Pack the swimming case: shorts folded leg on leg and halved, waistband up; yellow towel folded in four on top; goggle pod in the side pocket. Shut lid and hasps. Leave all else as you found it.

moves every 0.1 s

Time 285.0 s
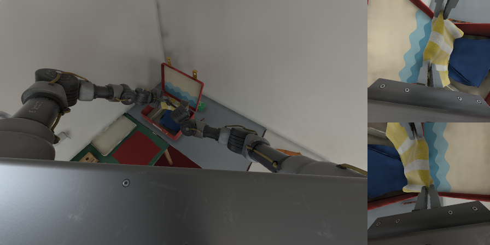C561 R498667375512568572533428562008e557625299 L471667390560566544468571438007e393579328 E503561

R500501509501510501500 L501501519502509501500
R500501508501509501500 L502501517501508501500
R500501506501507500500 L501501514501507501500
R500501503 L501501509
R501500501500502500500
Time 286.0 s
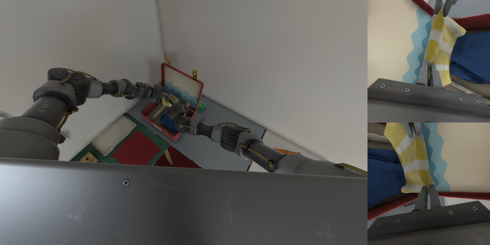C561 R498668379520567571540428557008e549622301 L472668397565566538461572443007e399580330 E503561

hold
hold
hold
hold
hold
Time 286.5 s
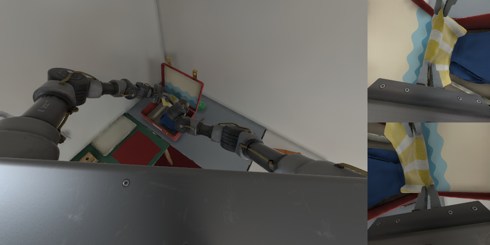C561 R498668379520567571540428557008e549622301 L472668397565566538461572443007e399580330 E503561

hold
hold
hold
hold
hold
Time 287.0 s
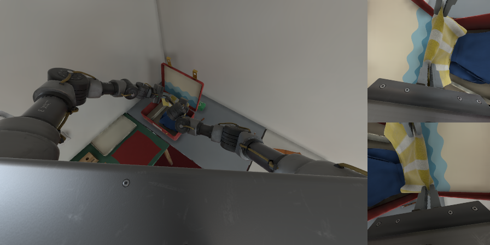C561 R498668379520567571540428557008e549622301 L472668397565566538461572443007e399580330 E503561

hold
hold
hold
hold
hold
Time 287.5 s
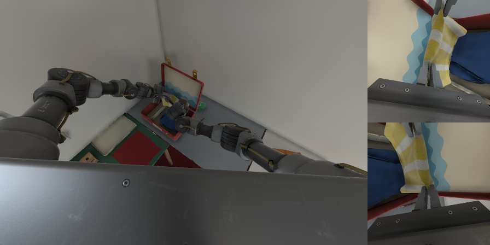C561 R498668379520567571540428557008e549622301 L472668397565566538461572443007e399580330 E503561

hold
hold
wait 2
R500500499 L500500500
R501504499 L501504500500501501500
R502510499499500501500 L502509499499501501500
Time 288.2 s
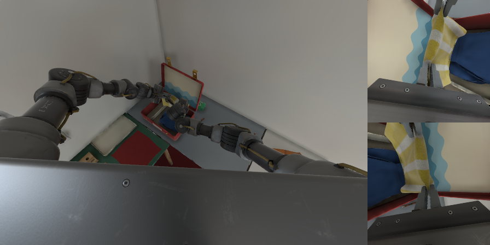C561 R498669379520567571540428557008e549623301 L472669397565566538460572443007e400581331 E503561

R504514499498500502500 L503514499499500502500
R505516500498500502500 L504516500498499502500
R505516501498500502500 L505517501498500502500
R506515502498500502500 L505515503498500502500
R507513505498501502500 L506513506498500502500
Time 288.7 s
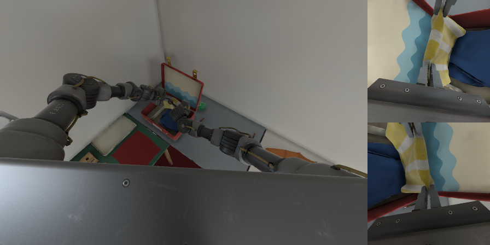C561 R501676379518571568541431560008e549626297 L475676397563569536459569440007e406586331 E503561

R509511508 L508511509
R509508510499500501500 L509509511499500502500
R509506510 L508507510
L505503506
hold
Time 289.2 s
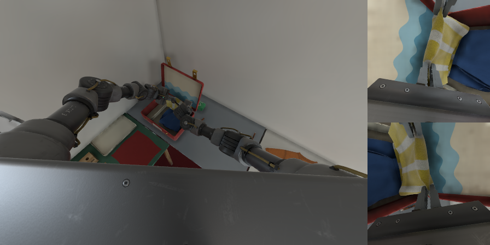C561 R504680383517572567542433561008e549627295 L478680401562570534458567439007e415590331 E503561

R500499500 L499499501
hold
hold
hold
hold
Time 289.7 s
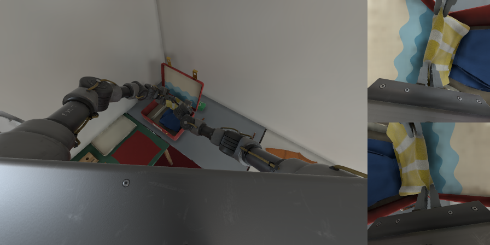C561 R504680383517572568542433561008e549627296 L478680401562570535458567439007e415590331 E503561

hold
hold
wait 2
L500500500
hold
hold
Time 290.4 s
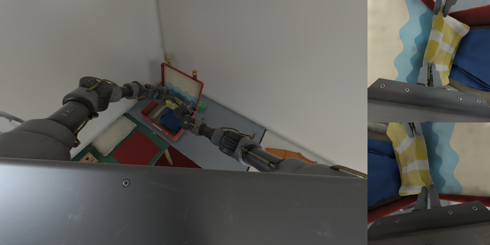C561 R504680383517572568542433561008e549626296 L478680401562570535458567439007e415590331 E503561

R498501496499501501500 L498501497499500501500
R496503493 L496503494
R494505490498500501500 L493505491498500501500
R493506489498500501500 L492506489498500502500
R492506487498500502500 L491506488498500502500
